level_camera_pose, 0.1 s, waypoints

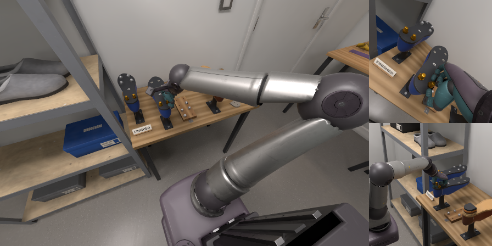R -76 459 468, 1 100 0, -48 1 88, 13, tips 17 28 106, 17 68 108, 6 44 73, -10 40 63, -21 38 57. Base. Camera 627, 0 79 61, 100 0 0
R481615367501600500452501588013t500500500i500500500m500500500r500500500l500500500 B500500500

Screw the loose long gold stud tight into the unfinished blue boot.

R481615368501600500406501533013r500500501l500500501
